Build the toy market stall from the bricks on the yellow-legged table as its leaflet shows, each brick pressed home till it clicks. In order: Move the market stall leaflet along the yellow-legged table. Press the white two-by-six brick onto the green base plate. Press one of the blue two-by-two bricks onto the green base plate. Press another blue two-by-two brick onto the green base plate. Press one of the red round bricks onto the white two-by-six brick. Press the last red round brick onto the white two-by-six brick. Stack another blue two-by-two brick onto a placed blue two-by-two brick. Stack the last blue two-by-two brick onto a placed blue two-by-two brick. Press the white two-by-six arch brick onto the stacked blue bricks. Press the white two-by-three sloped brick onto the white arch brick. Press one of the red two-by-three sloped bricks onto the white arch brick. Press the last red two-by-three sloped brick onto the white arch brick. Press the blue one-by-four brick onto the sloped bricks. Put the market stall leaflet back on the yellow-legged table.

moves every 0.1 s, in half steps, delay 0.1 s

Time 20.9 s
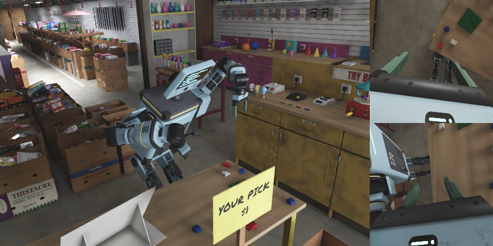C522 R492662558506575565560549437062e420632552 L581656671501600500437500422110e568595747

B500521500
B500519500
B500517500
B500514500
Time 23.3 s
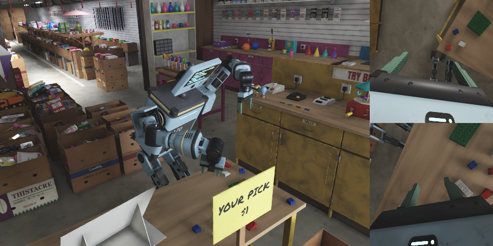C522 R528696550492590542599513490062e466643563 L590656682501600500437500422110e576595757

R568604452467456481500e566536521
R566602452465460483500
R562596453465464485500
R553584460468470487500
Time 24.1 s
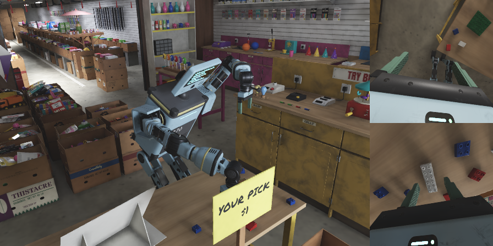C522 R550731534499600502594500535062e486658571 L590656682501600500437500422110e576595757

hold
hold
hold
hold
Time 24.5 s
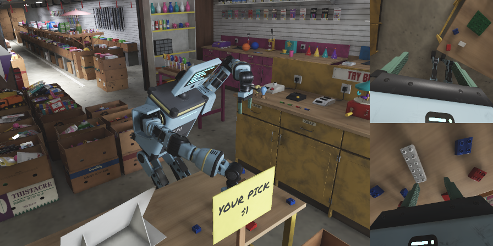C522 R550732534500600501593500536062e486659571 L590656682501600500437500422110e576595757

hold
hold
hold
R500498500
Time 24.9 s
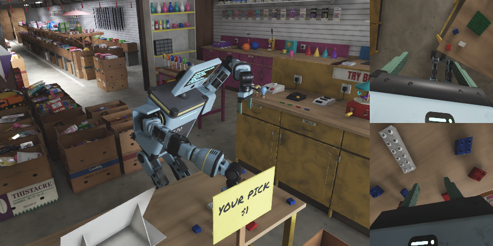C522 R550732534500600500593500536062e486658571 L590656682501600500437500422110e576595757

R498488500
R493478505498498500500
R474472518498494500500
R456472531500490500500
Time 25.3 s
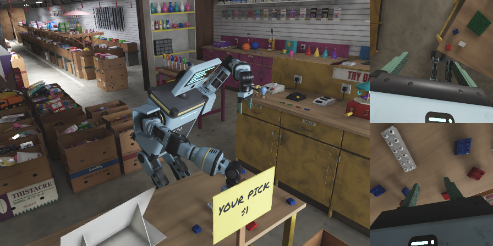C522 R549728535500600500593500537062e481654568 L590656682501600500437500422110e576595757

R440486543500488500500
R433508550500486500500e417470470
R436520548502486500500
R449524538502490500500
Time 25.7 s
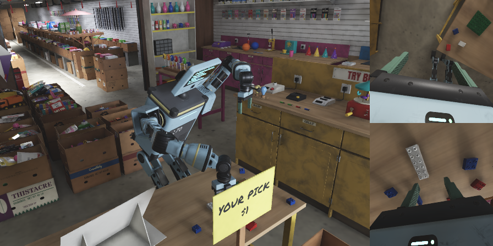C522 R538727543500600499590500544062e467649562 L590656682501600500437500422110e576595757

R467524525500494502500
R482518513500496502500
R493510507
hold
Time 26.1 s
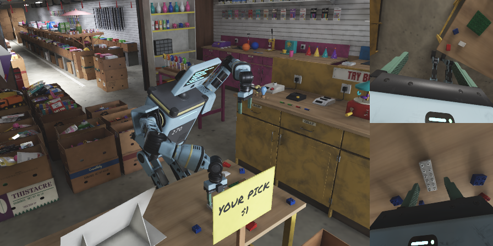C522 R530731549500600499587500549062e460649560 L590656682501600500437500422110e576595757

hold
R497516494
R493534491502500500484
R493542493
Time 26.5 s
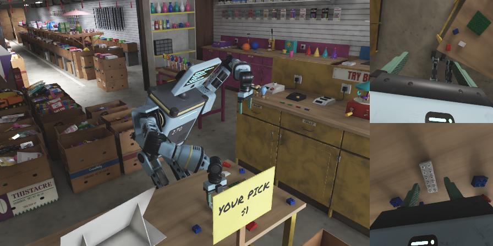C522 R529734549500600500587500549061e460651560 L590656682501600500437500422110e576595757

R498540498
R500528500
R500516500
R502506500
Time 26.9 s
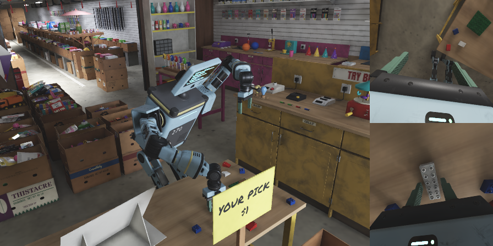C522 R529741548500600501587500549046e460654560 L590656682501600500437500422110e576595757

hold
hold
R500500500500502500460
R500500500500502500460
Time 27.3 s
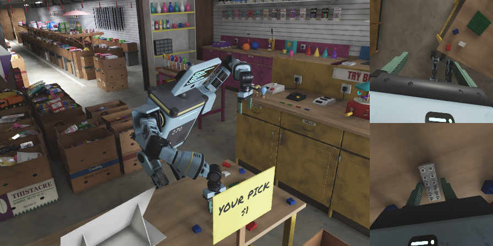C522 R529742548500600500587500549044e461654560 L590656682501600500437500422110e576595757

R500500500500500500464
hold
hold
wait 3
R500486502500502500500
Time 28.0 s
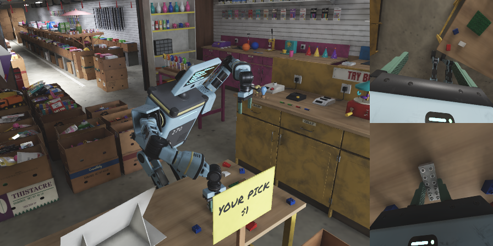C522 R529742548500600500587500549030e461654560 L590656682501600500437500422110e576595757

R505470509500506500500
R525462535500524500500
R546462564500546500500e538472511
R561472586500560500500e557472518
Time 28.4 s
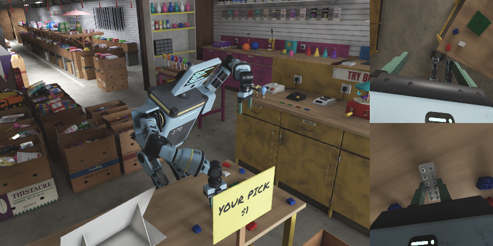C522 R532736553500600501593500537030e464650561 L590656682501600500437500422110e576595757

R567484595500568500500
R569494601500572500500
R569498599500572500500
R569502599500570500500
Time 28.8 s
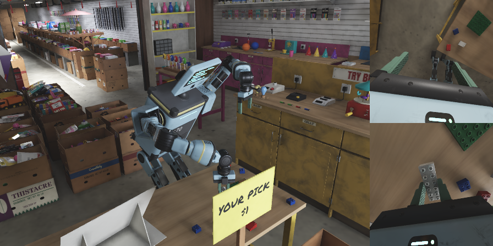C522 R545732571500600500600500494030e475648565 L590656682501600500437500422110e576595757

R569506599502570498500e575500546
R567508597500570498500e574500552
R564510594500568500500e577506559
R556512581500558500500
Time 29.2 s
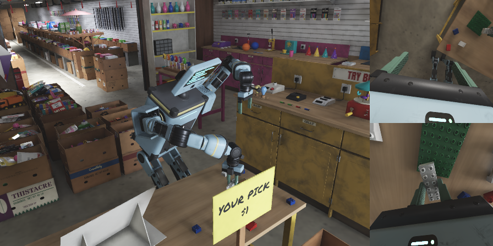C522 R561734595500600500580500440030e496648579 L590656682501600500437500422110e576595757

R543512562500546498500
R528510542500530498500
R518508526502518500500
R508506511
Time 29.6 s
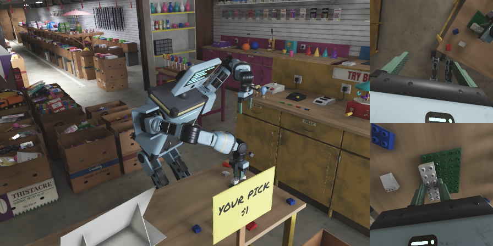C522 R570736607500600500558500419030e503651586 L590656682501600500437500422110e576595757

R502502502500502500500
hold
R500500500
R498502498
R495504493500502500500
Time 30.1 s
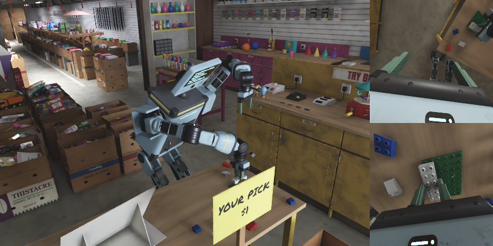C522 R571737608500600500557500418030e504651587 L590656682501600500437500422110e576595757

R490508485
R492510489
R497510496
R500510500
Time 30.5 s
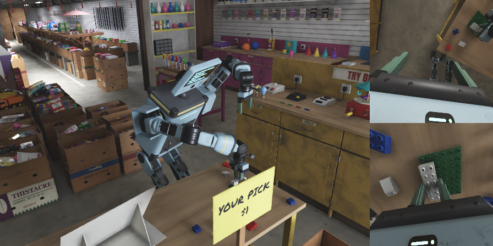C522 R569738606500600500556500417030e503652585 L590656682501600500437500422110e576595757

R500510500
R500508500
R500510500
hold
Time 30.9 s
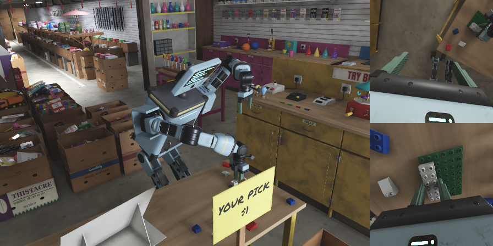C522 R569739606500600500556500417030e503652585 L590656682501600500437500422110e576595757

hold
R500506500
R500504500
hold
hold
R500500500
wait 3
R500500500500500500510
hold
hold
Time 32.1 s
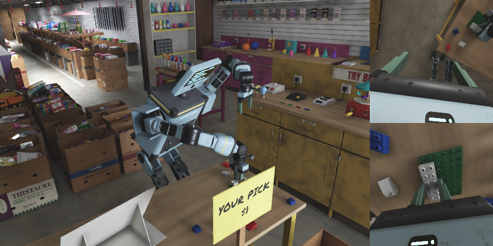C522 R569739606500600500556500417040e503652585 L590656682501600500437500422110e576595757

hold
R500496500
R500486500
R500476500
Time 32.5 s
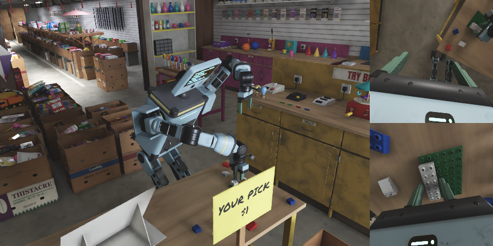C522 R569738606500600500556500417040e502652585 L590656682501600500437500422110e576595757

R500476500502502502500
R500482500503502504500
R500490498
hold
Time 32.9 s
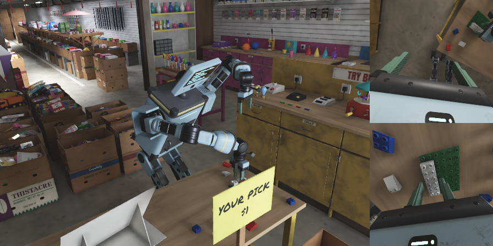C522 R569734605498600501555502417040e502650585 L590656682501600500437500422110e576595757

hold
R500500500500500500472
hold
hold
hold
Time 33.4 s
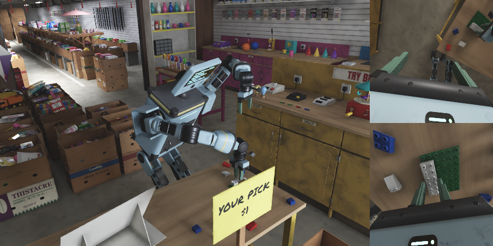C522 R569734605498600501555502417015e502650585 L590656682501600500437500422110e576595757

hold
hold
R500504500
R500512500
R500518500
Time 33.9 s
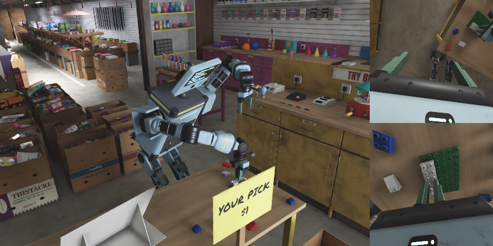C522 R569735605498600501555502417012e502650585 L590656682501600500437500422110e576595757

R502520500
R500524500
R500530500
R500532500
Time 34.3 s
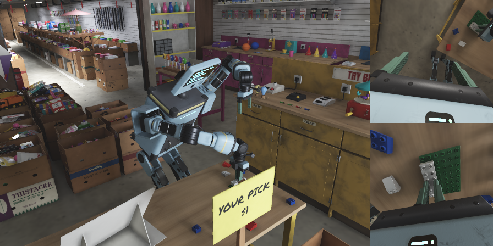C522 R569736605499600501555502417013e503651585 L589655682501600500437500422110e576595757

R500534500
R500536500
hold
R500528500
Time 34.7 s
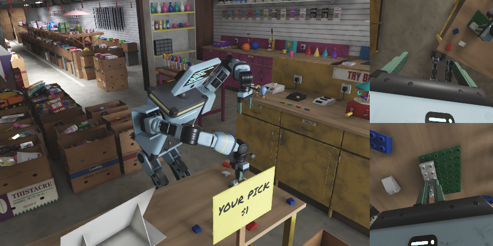C522 R569736605499600501555502417013e503652586 L589656682501600500437500422110e576595757

R500518500
R500508500
R500500500
R500494500
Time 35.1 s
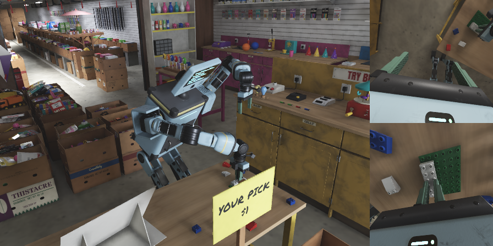C522 R569736605498600501555502417012e503652585 L590656682501600500437500422110e576595757

R500488500
R500486500
hold
R500498500
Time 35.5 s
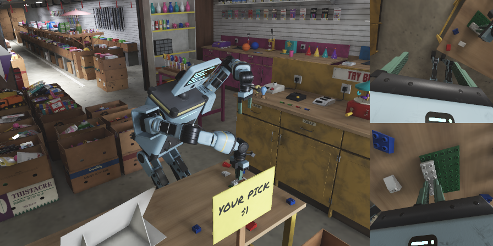C522 R569734605498600501555502417012e502650585 L590656682501600500437500422110e576595757

hold
hold
R500508500
R500516500
R500522500
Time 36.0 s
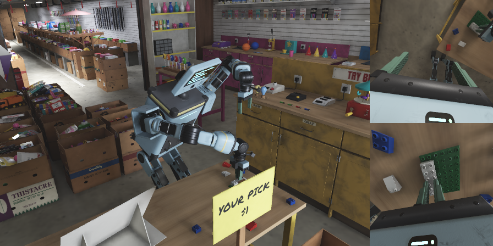C522 R569735605498600501555502417012e502651585 L590656682501600500437500422110e576595757

R500524500
R500526500
R500532500
R500536500
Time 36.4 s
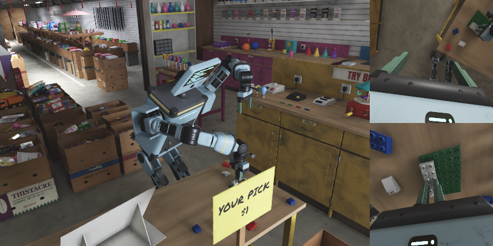C522 R569736605499600501555502417012e503652585 L589655682501600500437500422110e576595757

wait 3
R498526500
R498514500
R500504500
R500496500
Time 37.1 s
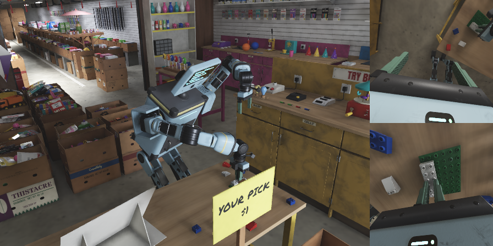C522 R569736605498600501555502417012e502652585 L590656682501600500437500422110e576595757

R500490500
R500486500
R500490500
hold
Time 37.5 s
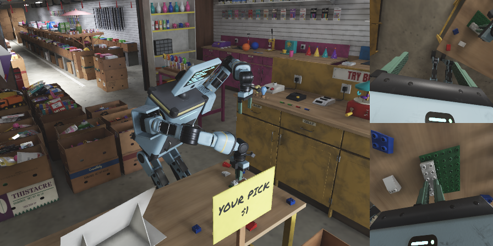C522 R569734605498600501555502417012e502651585 L590656682501600500437500422110e576595757

hold
hold
R498508500
R500516500
R500524500
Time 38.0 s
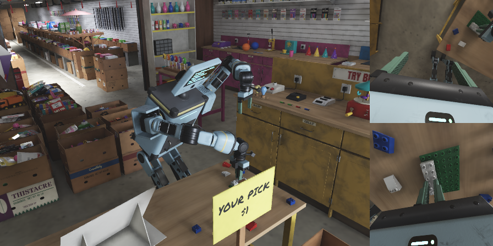C522 R569735605498600501555502417012e502652585 L590656682501600500437500422110e576595757

R500526500
R500530500
R500536500
R498540500
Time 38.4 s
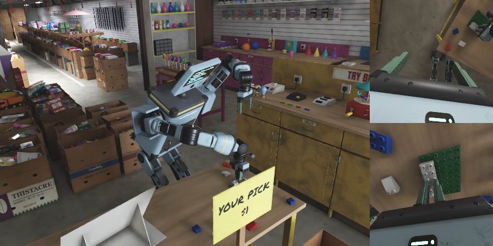C522 R569737605499600501555502417012e502653585 L589655682501600500437500422110e576595757

hold
R498542500e507514507
R498540500
R498528500
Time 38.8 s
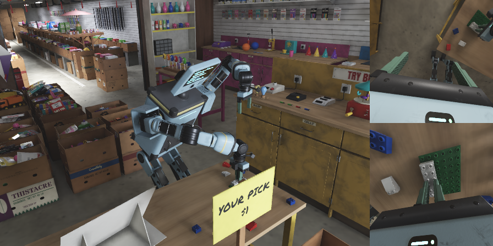C522 R569737605499600501555501416012e503652586 L589655682501600500437500422110e576595757

R498514500
R498504500
R500496500500500502500
R500488500
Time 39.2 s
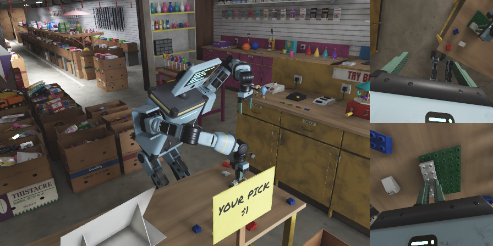C522 R569736605498600501555502417012e503651585 L590656682501600500437500422110e576595757

R500486502
R500492502
R500496500
hold
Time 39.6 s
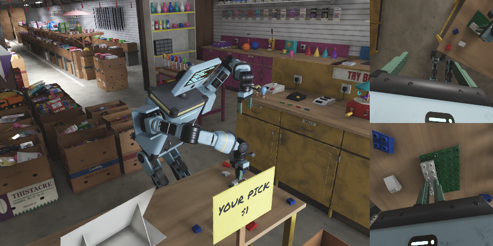C522 R569734606498600501555502417012e502650585 L590656682501600500437500422110e576595757

hold
R495490493
R485480478
R466474450
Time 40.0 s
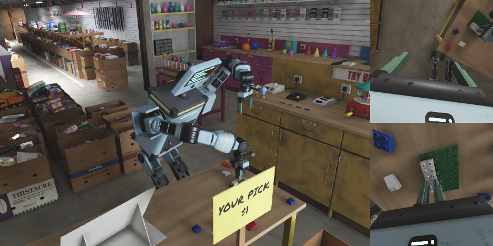C522 R568732603498600501555502416012e501648583 L590656682501600500437500422110e576595757

R446476423500498500500
R435482402
R428490393500498500540e421484445
R425494390500498500540
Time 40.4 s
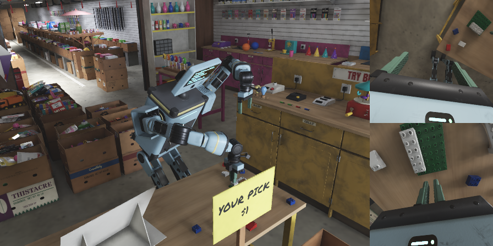C522 R555728584499600501556502417013e486644572 L590656682501600500437500422110e576595757

R426496392500498500540
R427500391498498500534
R425502390498498500500
R425504390500498500500e432502476
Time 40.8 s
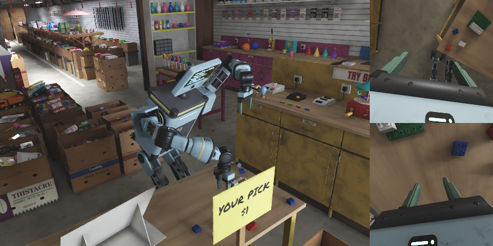C522 R541728563499600500557501418062e472644564 L590656682501600500437500422110e576595757

R427506391500498500500
R428506393
R426510392500498500500
R428510393
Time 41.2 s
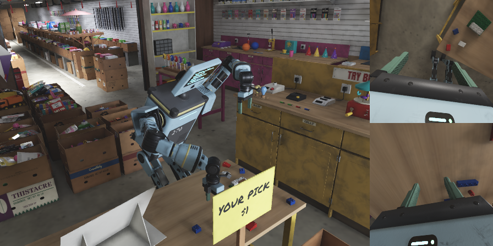C522 R523729537499600501559501419062e455647559 L590656682501600500437500422110e576595757

R431510399498498498500
R441512414
R453512430e490510499
R469510454
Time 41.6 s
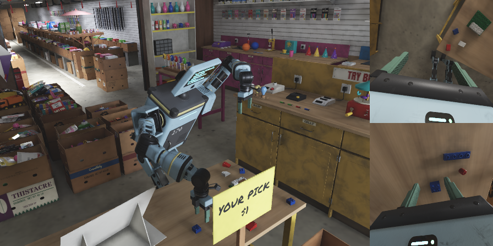C522 R510732518500600500559500420062e450651558 L590656682501600500437500422110e576595757

R484508472
R492506489
hold
hold
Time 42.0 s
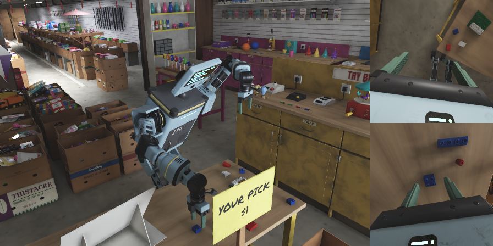C522 R507733514500600500559500420062e450652558 L590656682501600500437500422110e576595757

hold
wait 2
R494504501
R488510500
R486522500500502500500
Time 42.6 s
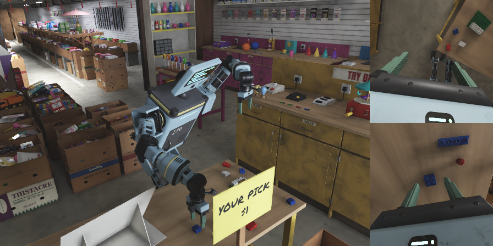C522 R506733514500600500559500420062e449652558 L590656682501600500437500422110e576595757

R490532499500502500484
R496534501
R500532500
R500524500
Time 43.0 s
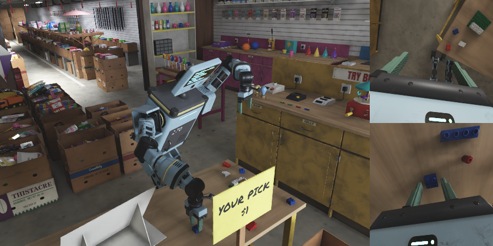C522 R505740514500600500559500419046e449655558 L590656682501600500437500422110e576595757

R500514500
hold
hold
R500500500500500500460
R500502500500500500460
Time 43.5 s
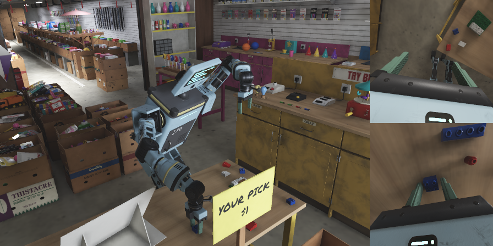C522 R505742514500600500559500419046e450657558 L590656682501600500437500422110e576595757

R500502500500500500460
R500500500500500500469
hold
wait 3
R500486500
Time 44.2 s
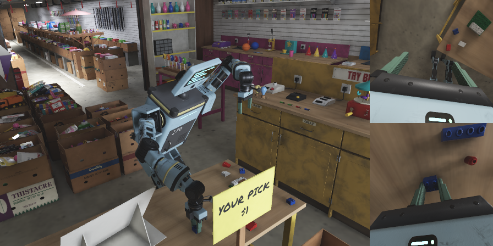C522 R505742514500600500559500419030e450657558 L590656682501600500437500422110e576595757

R503468506
R517450532
R531444562
R547454586500502502500e500460502
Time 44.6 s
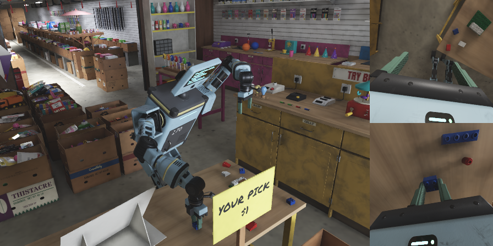C522 R507735519500600500559499419030e446651558 L590656682501600500437500422110e576595757

R557472599e517470504
R566486606e533476505
R572492605
R576500602502502502500
